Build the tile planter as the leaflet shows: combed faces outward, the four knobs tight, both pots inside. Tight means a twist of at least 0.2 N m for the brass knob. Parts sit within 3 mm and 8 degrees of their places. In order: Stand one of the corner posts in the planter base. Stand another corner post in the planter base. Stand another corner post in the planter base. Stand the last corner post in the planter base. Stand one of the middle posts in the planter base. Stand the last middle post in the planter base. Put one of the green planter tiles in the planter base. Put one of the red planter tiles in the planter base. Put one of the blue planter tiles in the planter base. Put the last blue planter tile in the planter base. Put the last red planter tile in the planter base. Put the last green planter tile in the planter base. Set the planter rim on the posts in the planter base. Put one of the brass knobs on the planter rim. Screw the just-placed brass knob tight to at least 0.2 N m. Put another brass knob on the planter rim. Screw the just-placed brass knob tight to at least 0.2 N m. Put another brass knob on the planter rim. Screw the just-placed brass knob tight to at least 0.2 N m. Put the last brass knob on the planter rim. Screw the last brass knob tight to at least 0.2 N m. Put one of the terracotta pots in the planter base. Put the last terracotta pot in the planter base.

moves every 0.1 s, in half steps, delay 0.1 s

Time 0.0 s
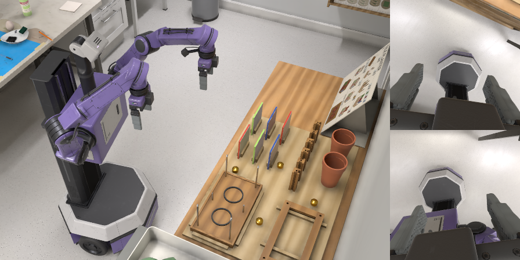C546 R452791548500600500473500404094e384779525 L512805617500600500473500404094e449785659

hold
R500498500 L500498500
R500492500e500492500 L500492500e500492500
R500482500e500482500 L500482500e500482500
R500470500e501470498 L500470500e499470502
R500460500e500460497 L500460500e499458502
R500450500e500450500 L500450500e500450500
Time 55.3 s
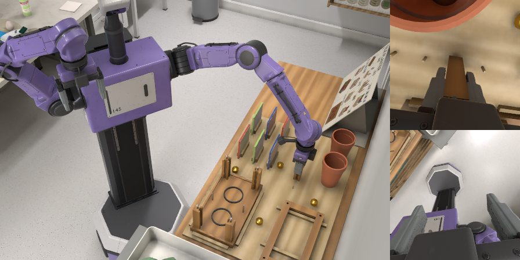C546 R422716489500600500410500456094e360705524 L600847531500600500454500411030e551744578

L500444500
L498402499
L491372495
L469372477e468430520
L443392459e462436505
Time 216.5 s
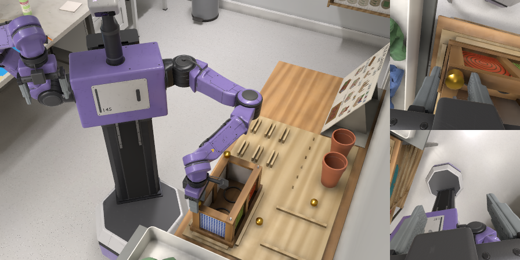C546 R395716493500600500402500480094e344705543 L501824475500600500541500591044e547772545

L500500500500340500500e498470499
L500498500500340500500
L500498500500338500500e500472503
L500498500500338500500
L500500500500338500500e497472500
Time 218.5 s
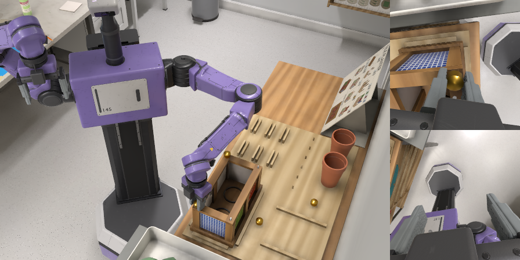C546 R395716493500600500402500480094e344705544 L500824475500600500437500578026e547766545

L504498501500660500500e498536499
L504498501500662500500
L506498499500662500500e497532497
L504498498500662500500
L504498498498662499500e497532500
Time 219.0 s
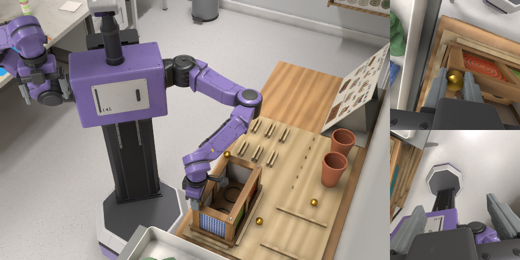C546 R395716493500600500402500480094e344705543 L500824475500600500531500595026e547773545

L504498498498662499500
L504498498498662499500e496538502
L504498498498660499500
L501498498500660500500e491538498
L501498498500662500500
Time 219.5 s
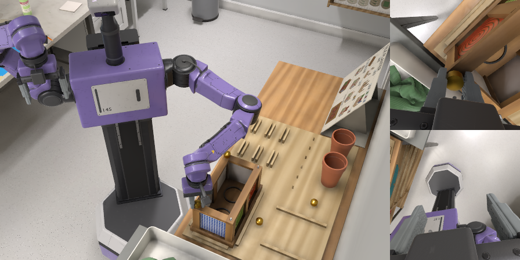C546 R395716493500600500402500480094e344705544 L501824475500600501599500514026e546779545

L501498498499662502500e490538500
L501498498499662502500
L501498498499654502500e488536498
L500498500500612500500
L500498500500564500500
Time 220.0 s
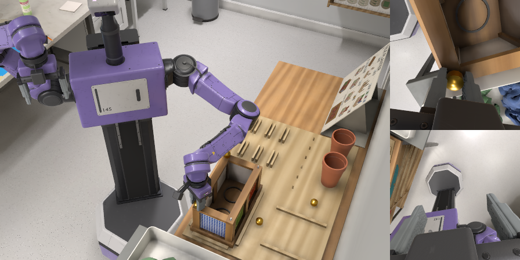C546 R395716493500600500402500480094e344705543 L501824475500600500548500412026e544786545

hold
hold
hold
hold
L500498500500454500518e503492500
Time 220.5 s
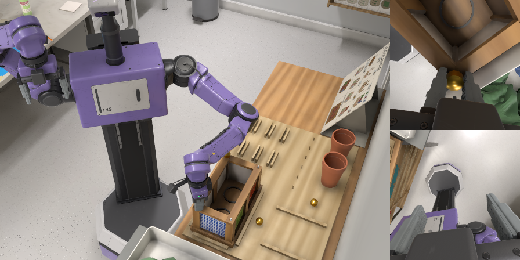C546 R395716493500600500402500480094e344705543 L501824475500600500522500402026e544788544

L500498500500406500500
L500498500500368500500e508470499
L500500500500352500500
L500500500500348500500e509470502
L500500500500346500500
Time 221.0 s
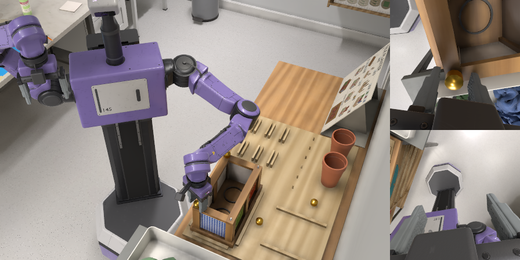C546 R395716493500600500402500480094e344705544 L501824475500600500572500431044e545784544

L500500500500346500500e507470501
L500500500500344500500
L499500502500344500500e507468504
L499500502500344500500
L499500502500346500500e503472500
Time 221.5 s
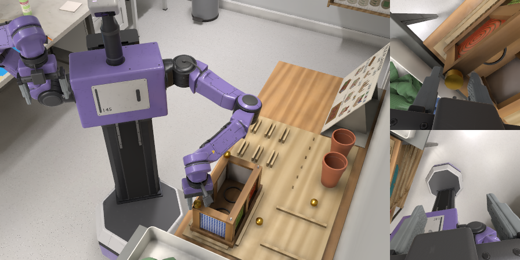C546 R395716493500600500402500480094e344705544 L501824475500600500595500530044e546777545

L500498500500346500500
L500498500500346500500e501474498
L500498500500344500500
L500500500500344500500e501474498
L502500501500344500500
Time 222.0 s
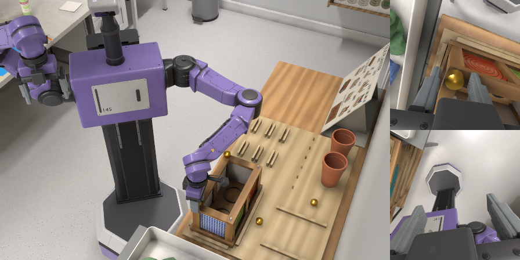C546 R395716493500600500402500480094e344705544 L501824475500600500520500598044e547771545

L500500500500346500500e498472499
L500500500500346500500
L500498500500346500500e497474497
L500498500500346500500
L500500500500346500500
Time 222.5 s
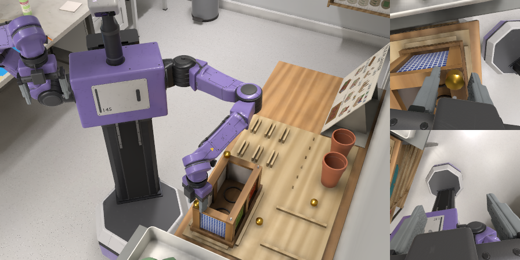C546 R395716493500600500402500480094e344705544 L501824475500600500424500565044e547765545

L500500500500344500500e496470499
L500500500500344500500
L500500500500360500460e496478499
L500498500500440500460
L500498500500532500460
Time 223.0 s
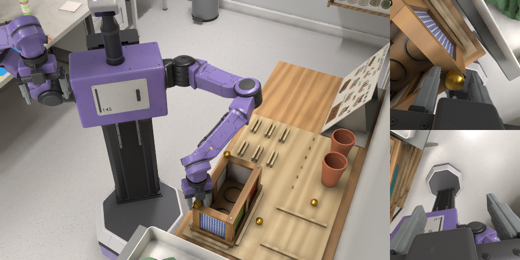C546 R395716493500600500402500480094e344705543 L501824475500600500406500466043e546759545

L500498500500604500490e504522501
L500498500500638500490
L500498500500650500490e506534502
L500498500500652500500
L500498500502654501500e503534500
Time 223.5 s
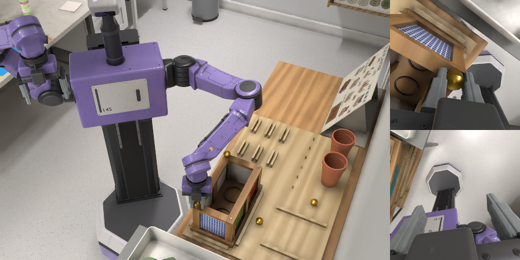C546 R395716493500600500402500480094e344705544 L501824475500600500402500518026e546762545

L500498500502654501500
L500498500502654501500e503532500
L500498500500654500500
L502498501500654500500e500530500
L502498501500654500500
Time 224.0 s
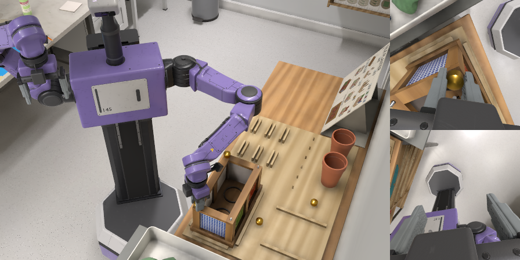C546 R395716493500600500402500480094e344705544 L501824475500600500467500595026e547769545

L502498501500654500500e500534503
L500498500500654500500
L500498500500654500500e497534500
L500498500500654500500
L500498500500654500500e494534498
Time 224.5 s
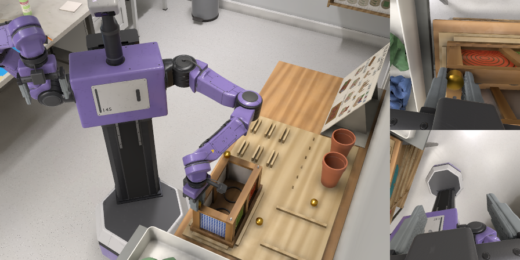C546 R395716493500600500402500480094e344705543 L501824475500600500567500575026e547775545

L500498500500654500500
L500498500500656500500e494534501
L502498501500648500500
L502498501500608500500
L502498501500562500500
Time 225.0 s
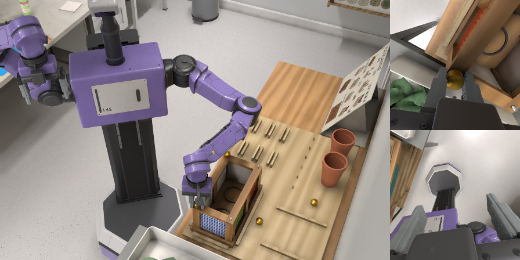C546 R395716493500600500402500480094e344705544 L501824475500600500598500479026e546781545

hold
hold
hold
hold
L502498501500502500512
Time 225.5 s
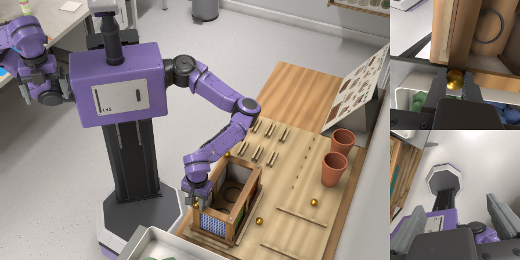C546 R395716493500600500402500480094e344705544 L501824475500600500589500454026e545782545

hold
hold
hold
L498498499
L498478499
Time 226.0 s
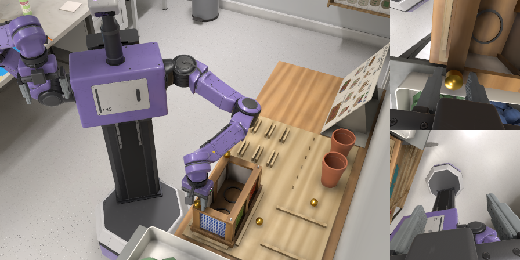C546 R395716493500600500402500480094e344705543 L501824475500600500588500453038e545782545

L500452500500498500500e499480494
L506426502500494500500
L516414503500486500504
L546432504500464500500
L579464508500438500500
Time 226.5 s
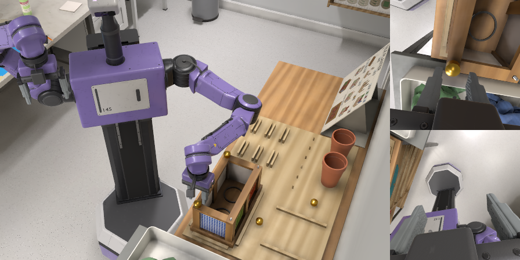C546 R395716493500600500402500480094e344705543 L502813475500600500590500457038e546777544

L615496512500408500500e536486551
L642516513500388500500
L658528516500376500500
L664532518500370500500
L664530518500370500500e528496557
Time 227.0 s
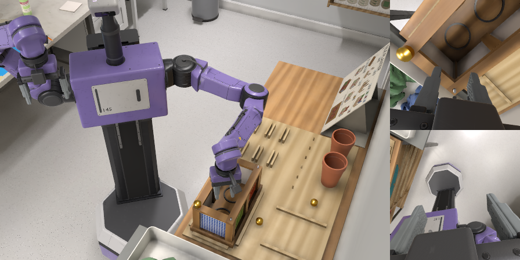C546 R395716493500600500402500480094e344705544 L523812476500600500599500514042e553773553

L657532518500374500500e520502545
L635538515500390500500
L608552514501412498500
L570584509501444498500
L536612504
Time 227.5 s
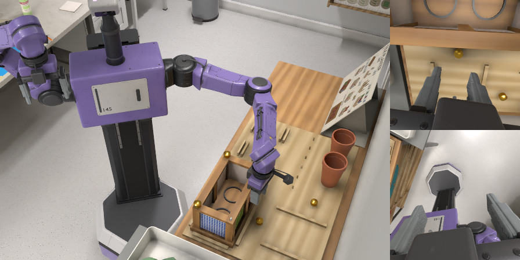C546 R395716493500600500402500480094e344705543 L554821479499600500554500584042e557773562

L514634501
L503638500498498499500e494546501
L500618500
L497590500
L497554500
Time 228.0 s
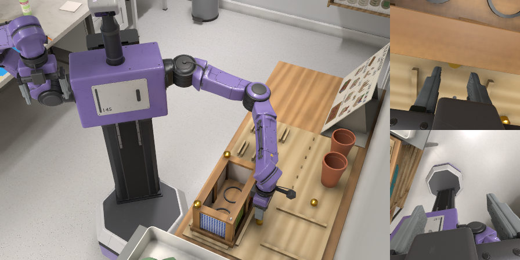C546 R395716493500600500402500480094e344705543 L557845479500600501546500589042e556780562

hold
hold
hold
hold
hold
L499518502
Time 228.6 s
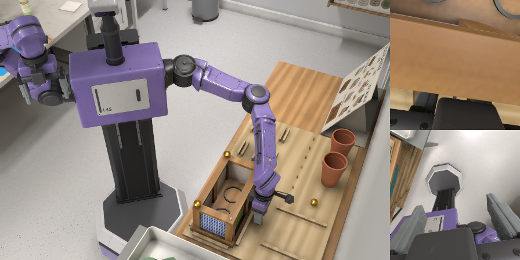C546 R395716493500600500402500480094e344705544 L557850479500600500547500588042e556782562

L497538503
L497550503
L499550502
L500536500
L500524500
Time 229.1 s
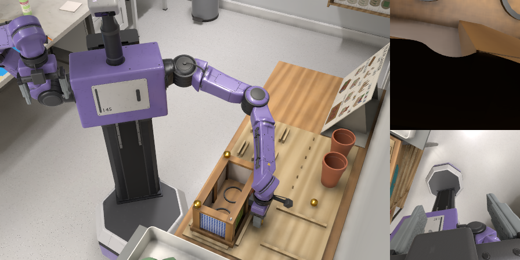C546 R395716493500600500402500480094e344705544 L557857480500600500547500588042e555784562

hold
L500504500500500500460
L500500500500500500460
L500500500500500500469
hold
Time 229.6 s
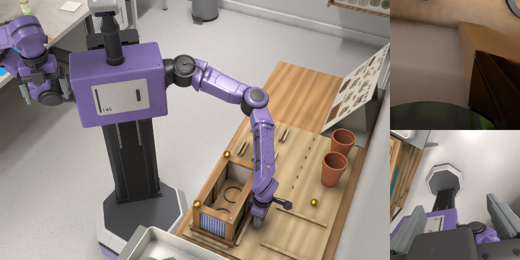C546 R395716493500600500402500480094e344705544 L557860480500600500547500588026e555785561

L500496500
L500472500
L500440500e507486511
L500396500e511470515
L497362500500496500500e513458513
L493348496500478500500e509454505
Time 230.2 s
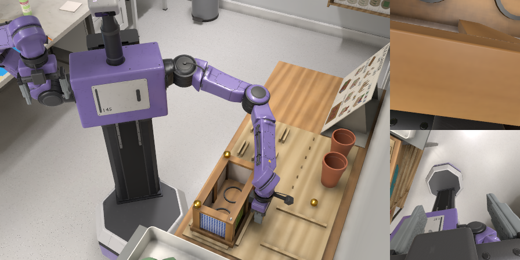C546 R395716493500600500402500480094e344705543 L557850480500600500547500588026e556783562

L486356491502456501500
L479386485502422501500
L471416479502392501500
L464442475501368498500e490472471
L460456473500356500500e490474471
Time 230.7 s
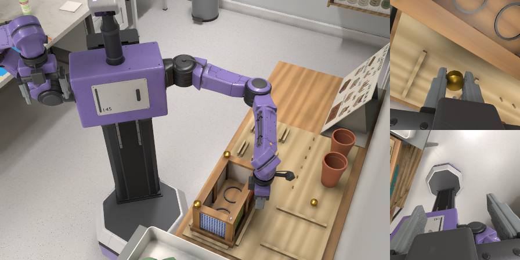C546 R395716493500600500402500480094e344705543 L554826477500600500504500600026e557774562

L458464473500350500500e488476467
L459466471500348500500e484472469
L459466471502348501500e483470468
L459466471502348501500e481466466
L459466471500348500500e481466469
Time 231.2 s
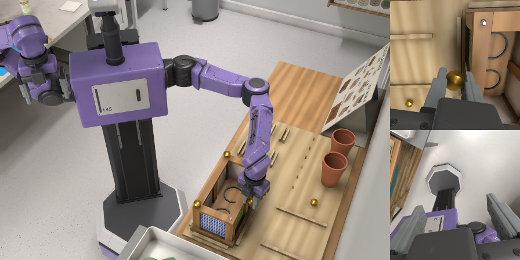C546 R395716493500600500402500480094e344705543 L545819472500600500416500555026e554768556

L456466472500348500500e480464471
L458466473500346500500e479464469
L459466471500346500500e476460470
L459466471500346500500e475460471
L459468471500348500500e473460473
